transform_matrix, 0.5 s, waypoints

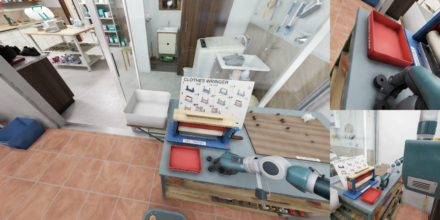R 349 -242 20, 0 0 -100, 44 90 0, 18, tips 15 30 125, 24 62 125, 7 63 125, -10 43 56, -22 41 51. Base. Camera 132 6 631, 69 10 -72, 14 -99 0
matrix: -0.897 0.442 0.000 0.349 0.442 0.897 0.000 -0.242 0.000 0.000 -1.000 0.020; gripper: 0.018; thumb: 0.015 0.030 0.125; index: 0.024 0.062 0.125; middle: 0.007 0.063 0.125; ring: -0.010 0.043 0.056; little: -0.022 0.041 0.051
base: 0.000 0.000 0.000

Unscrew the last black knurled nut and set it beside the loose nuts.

matrix: -0.898 0.441 0.002 0.349 0.441 0.898 -0.001 -0.242 -0.002 0.000 -1.000 0.016; gripper: 0.003; thumb: 0.017 0.038 0.123; index: 0.023 0.059 0.124; middle: 0.006 0.060 0.124; ring: -0.011 0.042 0.056; little: -0.021 0.041 0.052
